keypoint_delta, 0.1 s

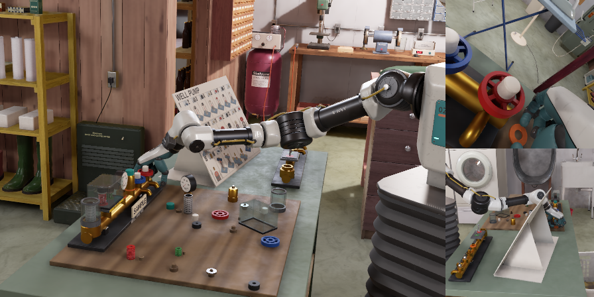R -190 594 1596, -1 100 0, -98 -1 21, 12, tips 17 27 107, 18 65 108, 6 44 69, -10 40 61, -21 39 55. Base. Camera 1482, 1 28 96, 100 -4 0

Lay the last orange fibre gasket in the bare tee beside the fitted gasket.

R500501500488500502513500497t500503498i501495499m500500498r500501498l500500498 B500500500
